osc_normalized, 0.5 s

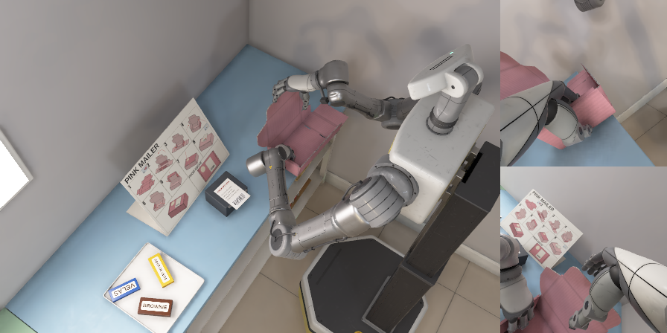R 551 -106 1078, 14 5 -99, 94 30 15, 91, tips 10 -3 134, 25 104 135, 7 104 135, -11 105 131. L 498 -35 805, -1 -23 -97, 5 97 -23, 14, tips 16 -36 133, 25 -66 135, 6 -67 135, -11 -67 131. Base. Camera -19 916 2527, 31 -43 -85, -80 -60 1

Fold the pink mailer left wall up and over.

[0.001, 0.002, 0.000, 0.000, 0.000, 0.000, -0.74, 0.000, 0.000, 0.000, 0.000, 0.000, 0.000, 0.000, 0.000, 0.000, 0.000, 0.000, 0.000, -0.001, 0.010, 0.006, -0.202, 0.019, -0.005, 0.99, -0.006, -0.029, -0.019, -0.008, 0.020, -0.006, -0.002, 0.016, -0.007, 0.000, 0.008, -0.001, 0.000, 0.000, 0.000]
